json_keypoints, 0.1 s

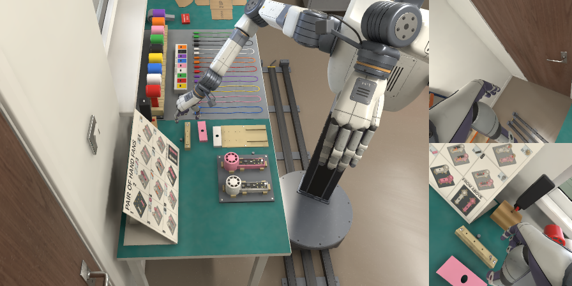R 167 -624 73, 0 1 -100, 62 -78 -1, 48, tips 15 4 124, 15 91 125, 7 44 74, -9 41 66, -21 39 59. L 597 -67 758, 0 0 -100, -100 0 0, 96, tips 15 12 123, 21 -106 124, 4 -106 125, -13 -107 122, -28 -104 102. Base. Camera 1110 -102 1342, -55 -23 -80, -41 91 2
{"right": {"points": [166.9, -624.5, 193.4, 145.6, -596.9, 73.6, 188.0, -650.6, 73.2], "thumb": [15.4, 4.3, 123.6], "index": [15.2, 91.3, 125.5], "middle": [6.5, 44.0, 73.7], "ring": [-9.4, 40.6, 65.8], "little": [-21.1, 39.0, 59.3]}, "left": {"points": [596.9, -67.4, 877.8, 539.0, -67.5, 757.8, 655.0, -67.5, 757.8], "thumb": [15.0, 12.0, 123.1], "index": [21.1, -105.7, 124.2], "middle": [4.0, -106.2, 125.3], "ring": [-12.6, -106.9, 121.5], "little": [-28.2, -104.4, 102.2]}, "base": [0.0, 0.0, 0.000]}

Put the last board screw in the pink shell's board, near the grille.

{"right": {"points": [167.0, -625.0, 191.4, 146.3, -606.1, 71.7, 187.9, -640.5, 71.2], "thumb": [16.0, 14.9, 108.4], "index": [15.7, 80.0, 110.6], "middle": [6.4, 43.8, 73.2], "ring": [-9.5, 40.6, 65.2], "little": [-20.9, 39.6, 59.0]}, "left": {"points": [597.3, -68.1, 877.6, 539.3, -68.1, 757.6, 655.3, -68.0, 757.6]}, "base": [-0.1, -0.1, 0.000]}
